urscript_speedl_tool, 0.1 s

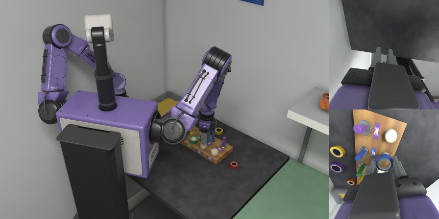R 180 1069 1288, 0 100 0, -33 0 -94, 47. L -227 991 1351, 0 100 0, 71 0 -70, 20. Base. Camera 1159, -1 57 82, 100 2 0

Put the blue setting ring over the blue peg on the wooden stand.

speedl(in_tool([-0.010, 0.001, 0.028, 0.00, 0.00, 0.00]), a=5) # right
rq_move(148) # right
speedl(in_tool([0.000, 0.000, 0.000, 0.00, 0.00, 0.00]), a=5) # left
rq_move(200) # left
set_base([0.000, 0.000, 0.00])
